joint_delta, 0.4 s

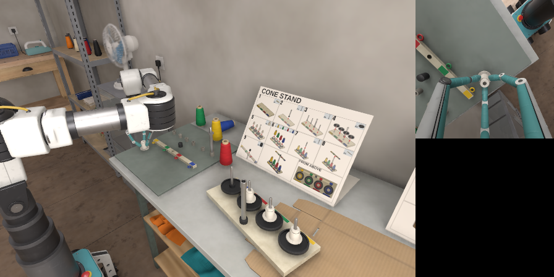R joints 92 24 -89 94 -93 90 140, 506 14 36, 0 0 -100, -33 94 0, 19, tips 0 -16 199, 14 8 199, -13 8 199. Torso joints 285. Base. Camera 73 -961 630, 55 67 -50, 75 -66 -6

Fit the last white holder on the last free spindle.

R515508510505515515497485t500513496i483489493m517489493 B500500500
